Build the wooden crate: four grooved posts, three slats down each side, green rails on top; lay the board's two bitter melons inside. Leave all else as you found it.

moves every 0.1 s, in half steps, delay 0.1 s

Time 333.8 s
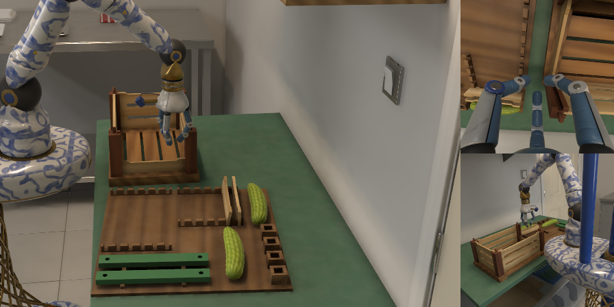C526 R467701681499600499533501594026t500479647i518511647m482510647e405590664

R576532440498566499500
R578532441499566497500
R578532441499566497500
R576532440499566497500
R573532443499564497500
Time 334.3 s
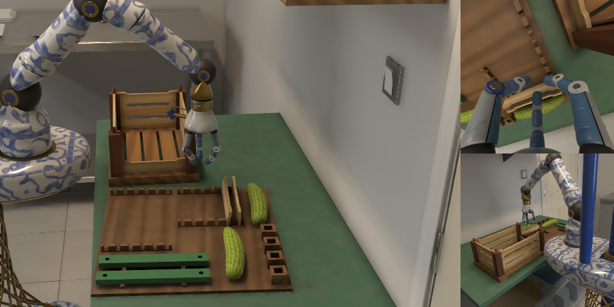C526 R490709663499600500586501552026t500479647i518511647m482510647e424605660

R564528449499558497500
R553524458499548497500
R541518469499536497500
R525510481499522497500
R511504491
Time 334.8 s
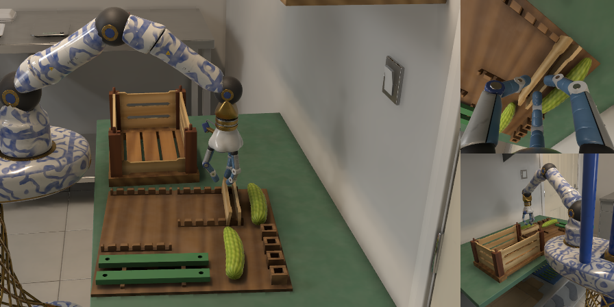C526 R504716652499600500600501510026t500479647i518511647m482510647e433616658

hold
hold
hold
hold
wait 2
R502516501
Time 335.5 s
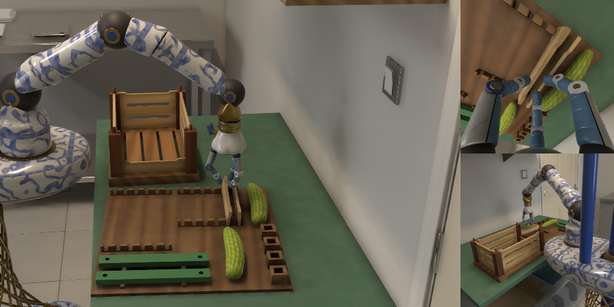C526 R505716651500600500600500508026t500479647i518511647m482510647e433617658

R504534499501502498500
R504542499
R501538498
R500532500
R498530499
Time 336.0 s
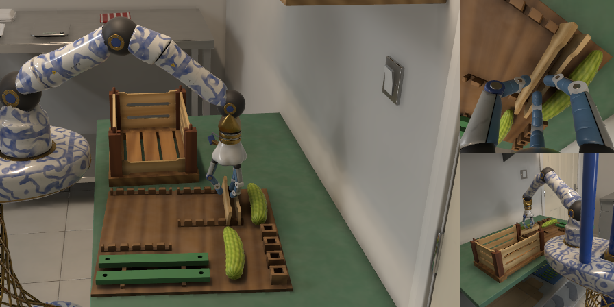C526 R506725651501600500600499507026t500479647i518511647m482510647e436621658

R496524499
R494514498
R496506499
hold
hold
